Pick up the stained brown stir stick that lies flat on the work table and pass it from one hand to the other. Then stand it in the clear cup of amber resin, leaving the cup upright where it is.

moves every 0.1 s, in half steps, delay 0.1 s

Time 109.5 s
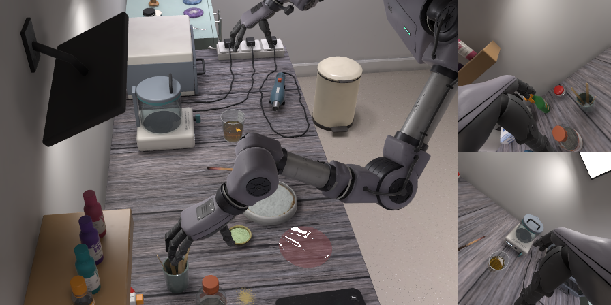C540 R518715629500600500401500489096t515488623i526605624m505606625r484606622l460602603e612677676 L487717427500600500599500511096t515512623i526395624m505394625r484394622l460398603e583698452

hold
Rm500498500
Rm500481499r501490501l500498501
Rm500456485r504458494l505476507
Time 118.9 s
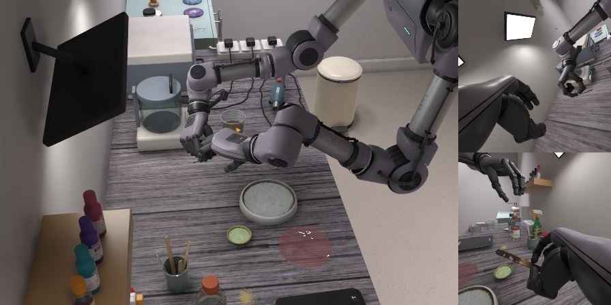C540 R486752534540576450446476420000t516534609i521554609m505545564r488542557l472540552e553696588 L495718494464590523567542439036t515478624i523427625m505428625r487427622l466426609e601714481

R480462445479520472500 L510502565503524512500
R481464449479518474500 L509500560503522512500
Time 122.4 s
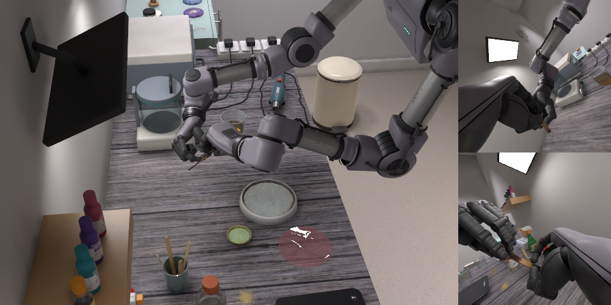C540 R481740517546551427425478438000t516534608i521554610m505545564r488542557l472540552e549691584 L491727515457583536544554428000t515463624i521449626m505447625r489451622l471449610e598714495

hold
hold
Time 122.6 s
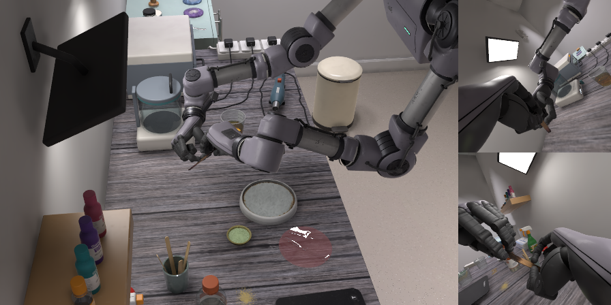C540 R481740517546551427425478438000t516534608i521554609m505545564r488542557l472540552e549691584 L491727515457583536544554428000t515462624i521449626m505447625r489453622l472451609e598714495

Lt501492498i499507498
hold
Rt501504499i500497499 Lt501491497
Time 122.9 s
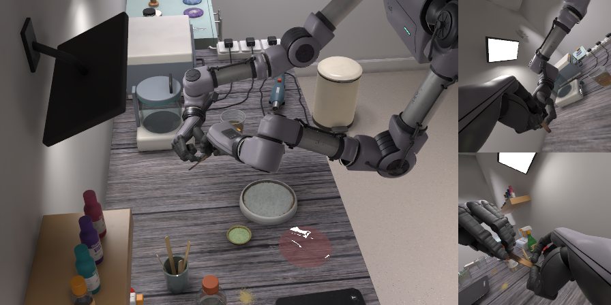C540 R481740517546551427425478438000t516534608i521554609m505545564r488542557l472540552e549691584 L491727515457583536544554428000t515462624i521449626m505448625r489453622l472451609e598714495

Rt500501500i500499500
Rt500499500i500501500 Lt502490497
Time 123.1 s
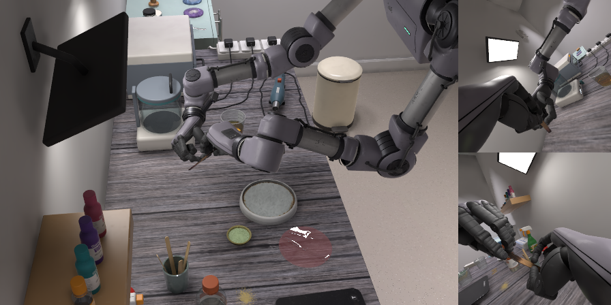C540 R481740517546551427425478438000t516534608i521554610m505545564r488542557l472540552e549691584 L491727515457583536544554428000t515462624i521450625m505448625r489453622l472451609e598714495

Lt501493498i500503499m500504498
Rt500498500i500503500m500500502r500499501l500500501
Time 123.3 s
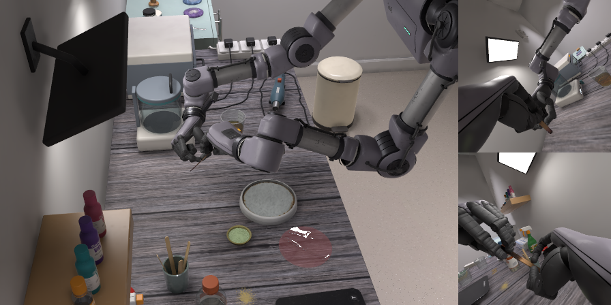C540 R481740517546551427425478438000t516534608i521554610m505545564r488542557l472540552e549691584 L491727515457583536544554428000t514459623i520454624m505447625r489453622l472451609e598714495

Rt500495500i501507500m500499505r500499505l500499504 Lt501496499i500502499m500502499
Rt500492500i501510500m500500506r500499505l500498505 Lt502496499
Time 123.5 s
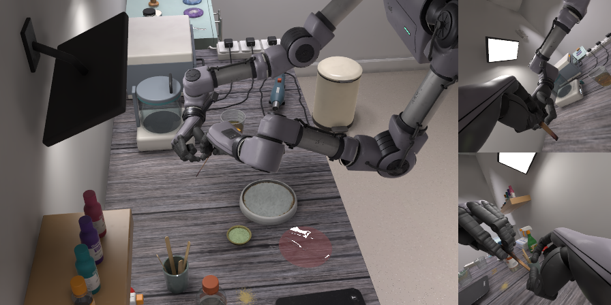C540 R481740517546551427425478438002t516533608i522555610m505545564r488542557l472540552e549691584 L491727515457583536544554428000t514460624i520453625m505448625r489453622l472451609e598714495

Rt499491502i501510500m500500506r500499506l500498505
Rt500495500m500500505r500499504
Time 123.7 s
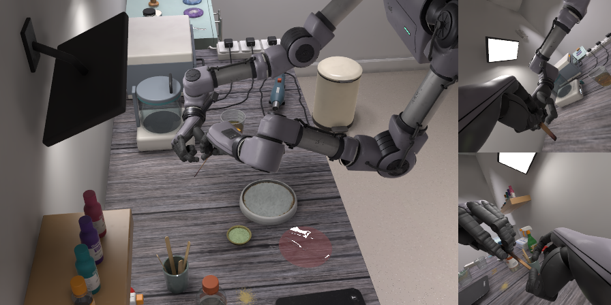C540 R481740517546551427425478438008t516529608i522561610m505544568r488541561l473538556e549691584 L491727515457583536544554428000t513461624i520453624m505448625r489453622l472451609e598714495

Rt500499500m500499504r500499503l500500502
R498500500
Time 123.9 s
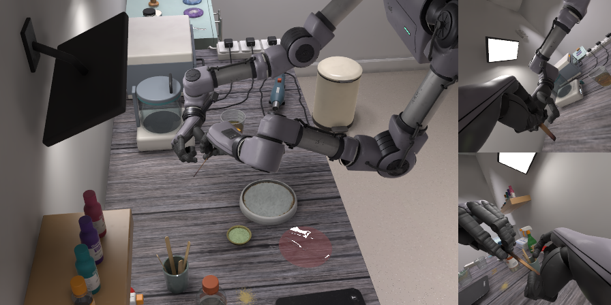C540 R481740517546551427425478438016t515524609i523566610m505544572r489540564l473537558e549691584 L491727515457583536544554428000t513461624i520453624m505448625r489453622l472451609e598714495

R494496508r500500501
R490488517
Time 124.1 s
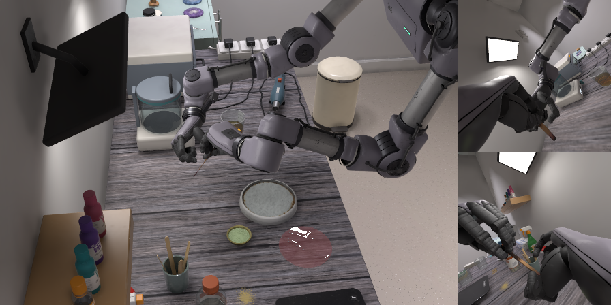C540 R481740517546551427425478438016t516525608i523567610m505543574r489540565l473538559e549691584 L491727515457583536544554428000t513461624i520453624m505448625r489453622l472451609e598714495

R488482528500500498500
R490480535498500499500 L502502500
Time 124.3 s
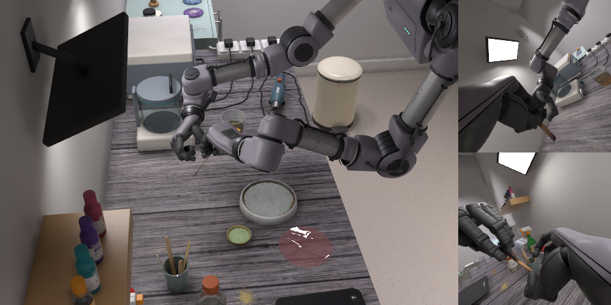C540 R480739519545551427425478438016t516525608i523567610m505543574r489540566l473538559e548691584 L491727515457583536544554428000t513461624i520453624m505448625r489453622l472451609e598714495

R496480542 L507502494499502494500
R508482548 L515500486497502486500
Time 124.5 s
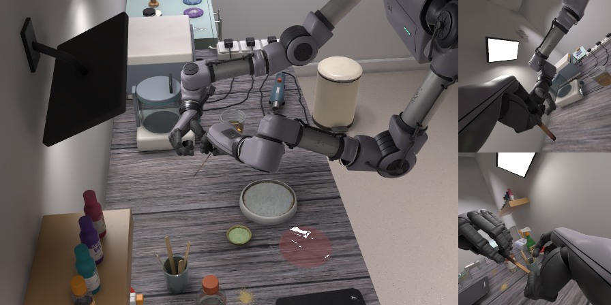C540 R479737522546550427425478438016t516525608i523567610m505543574r489540566l473538559e548692587 L491727515457583536544554428000t513461624i520453624m505448625r489453622l472451609e598714495

R522482554 L525500475494502477500
R535484559 L533502469494504468500
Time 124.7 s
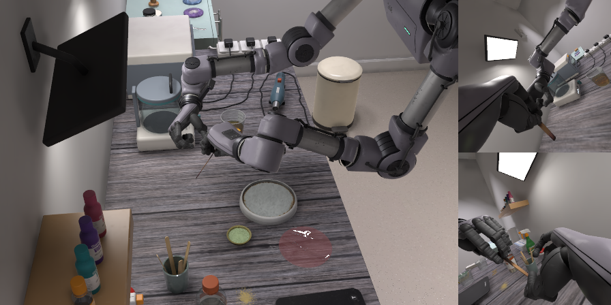C540 R479735527545550427425478438016t516525608i523567610m505543574r489540566l473538559e551695589 L493727514461585535545551427000t513461624i520453624m505448625r489453622l472451609e597714493

R545484565 L537502468493506465500
R553482571 L537502466493506465500
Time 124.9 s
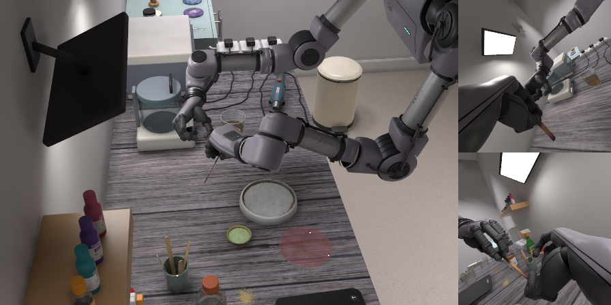C540 R482733533545551427425478438016t516525608i523567610m505543574r489540566l473538559e556699593 L497727511471589534549544425000t513461624i520453624m505448625r489453622l472451609e597714491

R556482575 L535504468494504467500t503493498i500503499m500502499
R558482574500500498500 L535504467492504467500t503492498m500503499
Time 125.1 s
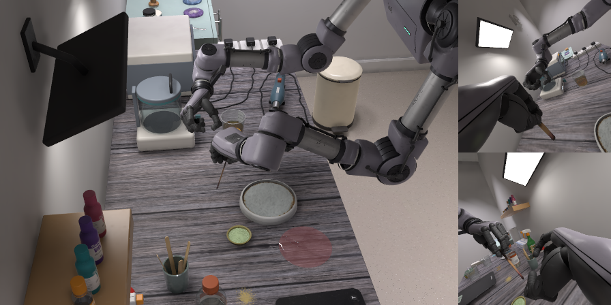C540 R487731541545551427425478438016t516525608i523567610m505543574r489540566l473538559e563705598 L501728507483593532553536423000t513461624i520453624m505448625r489453622l472451609e595713487

R554484567 L533502469492504469500t502495499i500502500m500502500
R547486556 L529502474495504472500t502494499
